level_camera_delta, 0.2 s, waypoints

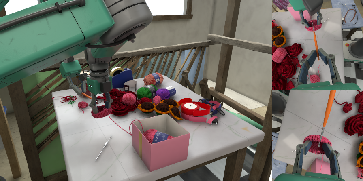R -127 372 683, 0 100 0, 75 0 66, 33. L -223 339 788, 47 71 -53, -75 0 -66, 7. Camera 458, 0 39 92, 100 0 0

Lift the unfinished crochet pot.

R500500500500500500501 L531501467500500499494
